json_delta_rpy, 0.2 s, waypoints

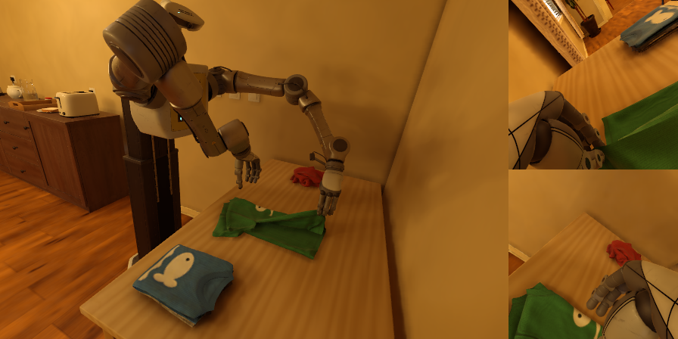R 428 -64 927, 0 0 -100, 6 100 0, 49, tips 13 19 134, 24 83 135, 6 83 135, -11 84 131. L 717 -2 869, 0 -2 -100, -17 99 -2, 0, tips 19 -50 131, 25 -64 136, 7 -59 134, -11 -56 131. Base. Camera 777 -768 1313, -37 84 -39, 90 43 8

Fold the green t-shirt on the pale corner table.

{"right": {"position": {"x": -2.1, "y": -30.1, "z": -13.7}, "rotation": {"roll": 0.0, "pitch": 0.0, "yaw": -2.3}, "thumb": {"thumb_x": 0.5, "thumb_y": -0.2, "thumb_z": 0.0}, "index": {"index_x": 0.0, "index_y": 0.1, "index_z": 0.0}, "middle": {"middle_x": 0.0, "middle_y": -0.1, "middle_z": 0.0}, "ring": {"ring_x": 0.0, "ring_y": 0.2, "ring_z": 0.0}}, "left": {"position": {"x": -0.1, "y": -0.7, "z": 0.1}, "rotation": {"roll": 0.1, "pitch": 0.0, "yaw": 0.0}, "thumb": {"thumb_x": 2.0, "thumb_y": -20.0, "thumb_z": -10.1}, "index": {"index_x": -2.6, "index_y": 18.8, "index_z": -7.4}, "middle": {"middle_x": -0.5, "middle_y": 6.7, "middle_z": -3.7}, "ring": {"ring_x": 0.0, "ring_y": -0.3, "ring_z": 0.0}}}
